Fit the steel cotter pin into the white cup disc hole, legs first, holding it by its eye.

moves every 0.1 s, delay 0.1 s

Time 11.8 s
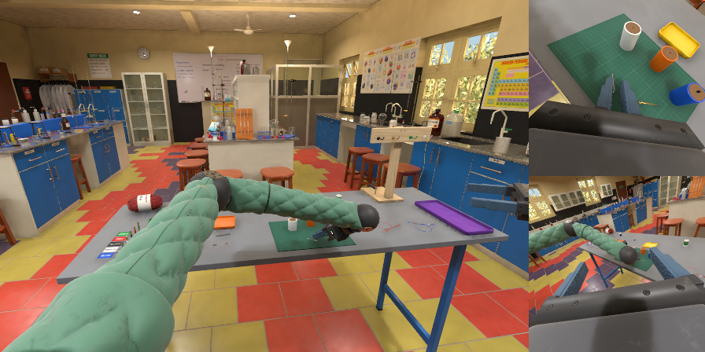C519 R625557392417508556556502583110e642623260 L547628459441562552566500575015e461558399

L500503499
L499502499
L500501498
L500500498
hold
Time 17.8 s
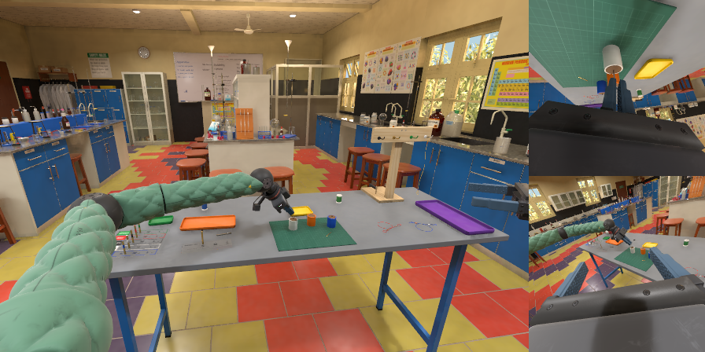C519 R625557392417508556556502583110e643623260 L526614480556575535479472594005e394568383

L500503499
L501504498
L501504498
L500504498
L499504499
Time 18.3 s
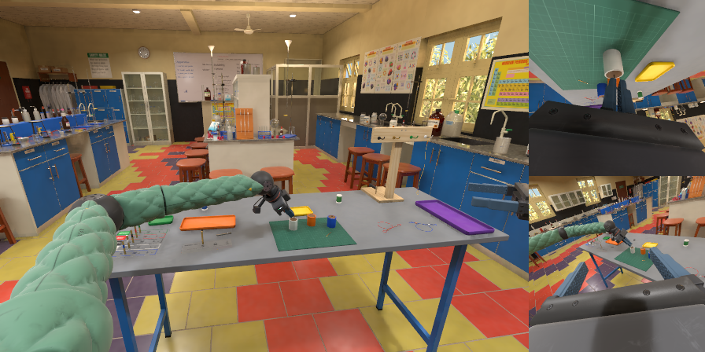C519 R625557392417508556556502583110e642623260 L526617480556575535479472594005e394569383

L500503499
L500501499
L500500498
hold
hold
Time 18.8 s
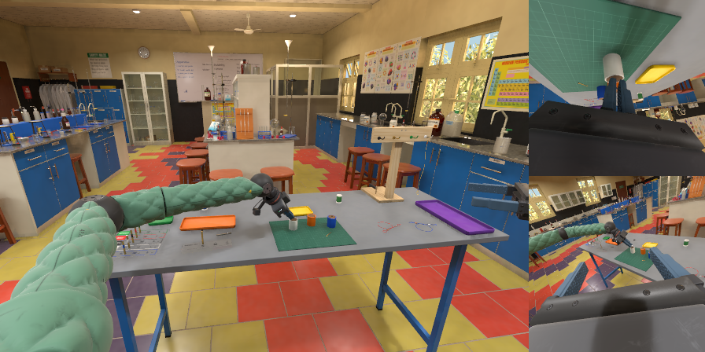C519 R625557392417508556556502583110e643623260 L526619480556575535479472594005e394570383

hold
L500498499500500500508
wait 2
L500498498
L500495498
L500490498
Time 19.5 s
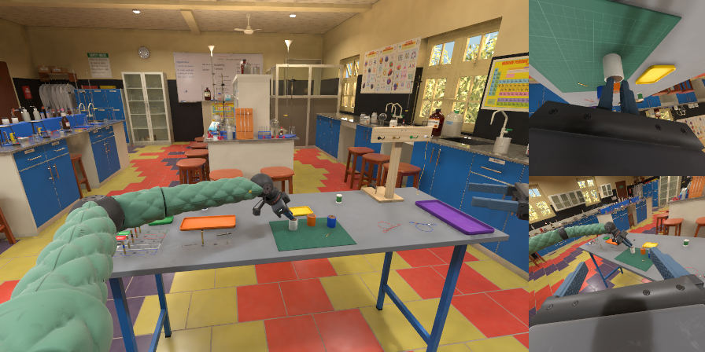C519 R625557392417508556556502583110e643623260 L526619480556575535479472594013e394570383

L497479497500500500534
L493466494
L489456492500500500530
L486454489
L486459489500500500516
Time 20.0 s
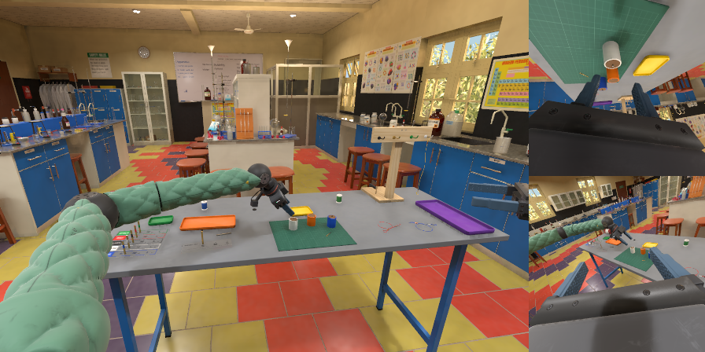C519 R625557392417508556556502583110e642623260 L524607478556575535479473594064e391567382

L487466491
L491478493
hold
hold
hold
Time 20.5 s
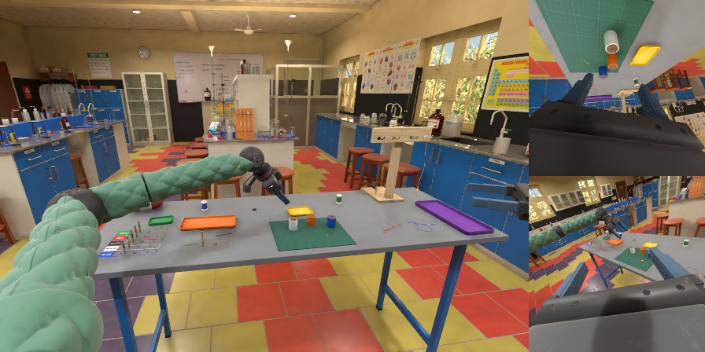C519 R626557392417508556556502583110e643623261 L518593475556575535479472594080e386564379

R500498498
L500497498
hold
hold
hold
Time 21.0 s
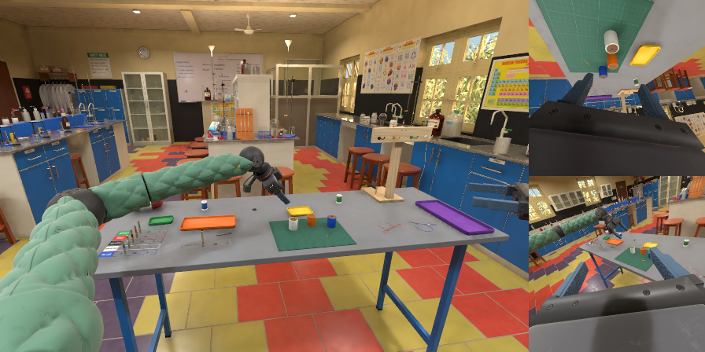C519 R626557392417508556556502583110e643623261 L518593475556576535479473594080e386564379

hold
hold
hold
hold
hold
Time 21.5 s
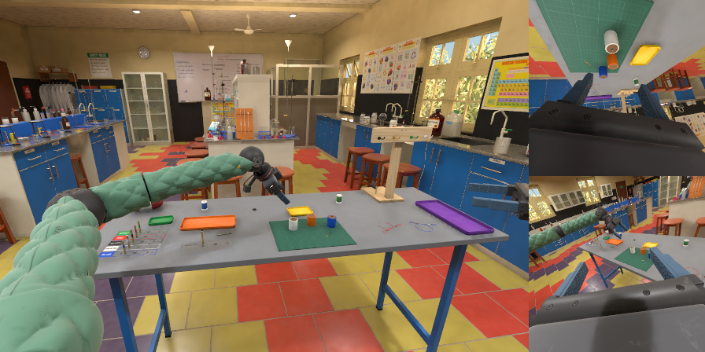C519 R626557392417508556556502583110e643623260 L518593475556576535479473594080e386564379

hold
hold
hold
hold
hold
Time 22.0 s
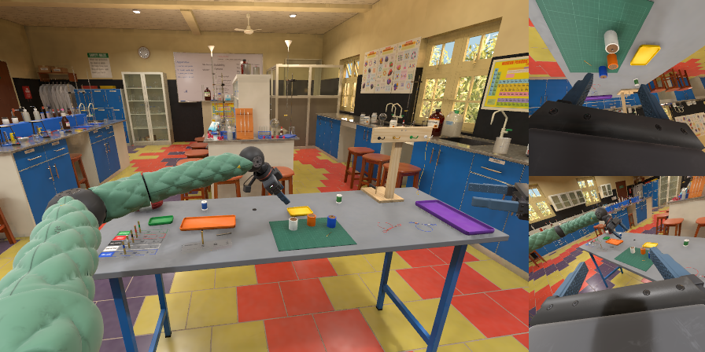C519 R626557392417508556556502583110e643623260 L518593475556576535479473594080e386564379

done
